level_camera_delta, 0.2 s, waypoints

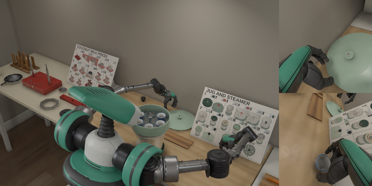R 451 1202 1270, 0 100 -1, -53 1 85, 38, tips 15 11 124, 15 84 126, 6 44 74, -10 40 66, -21 39 59. L 174 1160 1646, 0 100 -1, -82 -1 -58, 43, tips 15 -18 124, 24 -75 126, 6 -76 125, -10 -40 66, -22 -39 60. Base. Camera 1234, -1 54 84, 100 2 0

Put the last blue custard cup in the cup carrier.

R500501500500500500494t500504500i500495500m500500499r500500500l500500500 L500500500500500500501t500500500i500500500m500500500r500500499l500500500 B500500500
